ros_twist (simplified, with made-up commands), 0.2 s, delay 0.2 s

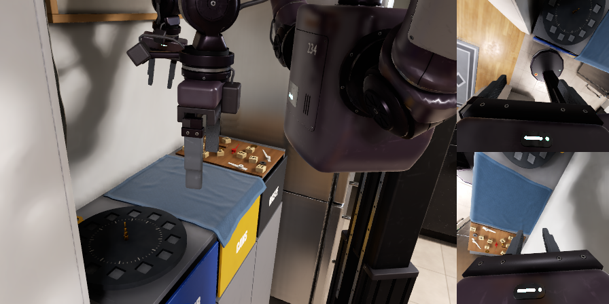R 411 -330 345, 14 -17 -97, 99 -5 15, 40. L 328 159 342, 0 0 -100, -28 -96 0, 110. Base. Camera 365 605 553, -14 -90 -40, -99 14 5

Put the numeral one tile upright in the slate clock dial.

right_twist: {linear: {x: -0.066, y: -0.261, z: 0.015}, angular: {x: -0.05, y: -0.07, z: -0.43}}
right_gripper: {position: 0.040}
left_twist: {linear: {x: 0.000, y: 0.000, z: 0.000}, angular: {x: 0.00, y: 0.00, z: 0.00}}
left_gripper: {position: 0.110}
cmd_vel: {linear: {x: 0.000, y: 0.000}, angular: {z: 0.00}}
